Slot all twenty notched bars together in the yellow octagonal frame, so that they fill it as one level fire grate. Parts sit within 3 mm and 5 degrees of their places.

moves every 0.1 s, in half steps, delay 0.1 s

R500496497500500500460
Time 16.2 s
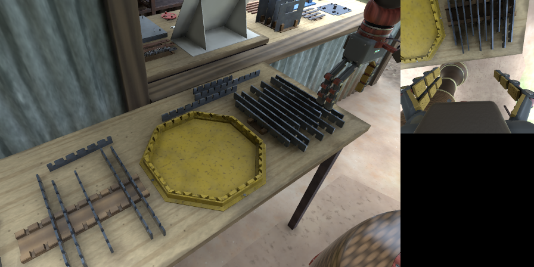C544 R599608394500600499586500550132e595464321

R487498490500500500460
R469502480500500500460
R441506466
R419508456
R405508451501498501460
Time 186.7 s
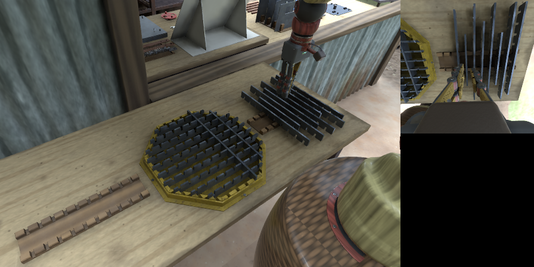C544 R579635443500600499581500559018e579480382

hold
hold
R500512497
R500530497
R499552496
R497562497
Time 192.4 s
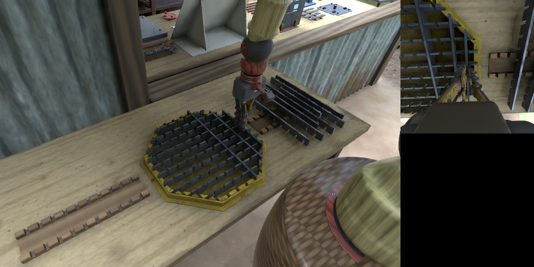C544 R540652415501600502581498558005e551484378

R503502500496500499500
hold
R500496500
hold
R501494499500500500500
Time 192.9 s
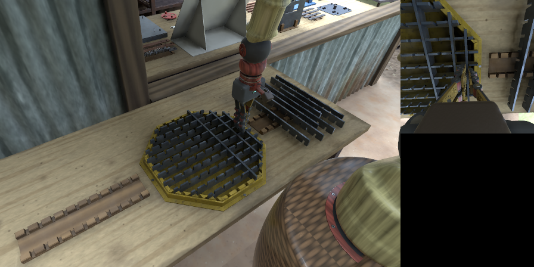C544 R540653415501600500581499558005e551485379

hold
R500498500500500500510
R500498500500500500507
R501496499
hold
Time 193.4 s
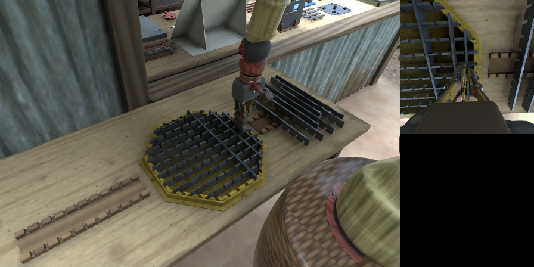C544 R540653415501600500582499558011e551485380

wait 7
R501498499
hold
hold
hold
R506480500500500500505
R513460501
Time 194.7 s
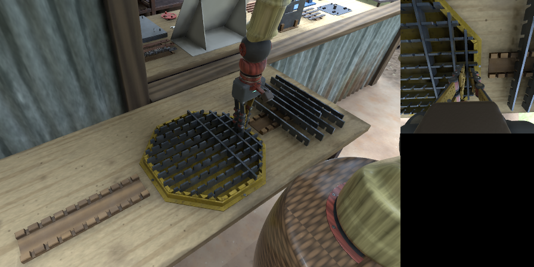C544 R540653415501600500581499558013e552484379

R534444508
R559444514
R581450521
R592462527
R596472528
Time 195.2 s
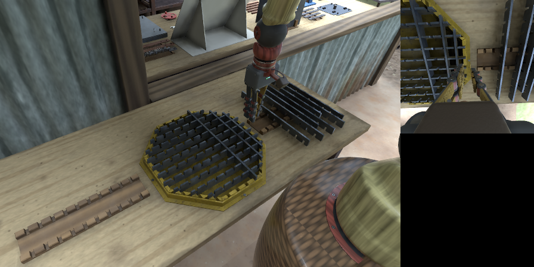C544 R553640419501600500581499558018e564476375

R596478528500498500500
R592482527
R585484522
R567488515
R545490511
